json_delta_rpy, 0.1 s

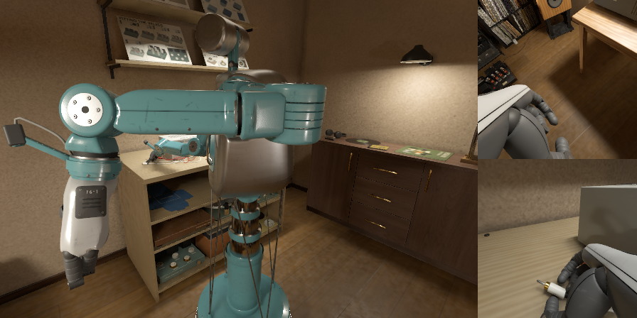R 543 -570 819, 66 -13 -74, -19 -98 0, 13, tips 17 27 107, 17 68 107, 6 43 73. L 336 593 1028, 43 -33 -84, 38 -78 50, 12, tips 17 -28 106, 17 -66 108, 6 -44 74. Base. Camera 122 910 1276, -10 -95 -29, -100 10 1

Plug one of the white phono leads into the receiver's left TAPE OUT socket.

{"right": {"grip": 0.08, "thumb": {"thumb_x": 0.0, "thumb_y": 1.1, "thumb_z": 0.0}, "index": {"index_x": 0.0, "index_y": -1.5, "index_z": 0.5}}}
